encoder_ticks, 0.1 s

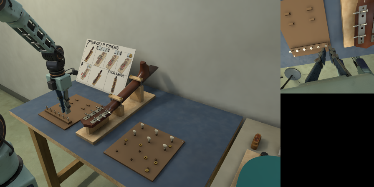R joints -45 30 -12 111 9 40 17, 400 265 89, 0 0 -100, 19 -98 0, 14. Torso joints 405. Base. Camera -5 -602 672, 64 59 -50, 67 -74 -2
1531,2386,1912,3315,2152,2499,2243,14,405,0,0,2048

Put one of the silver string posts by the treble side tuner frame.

1520,2408,1909,3322,2172,2468,2288,14,405,0,0,2048
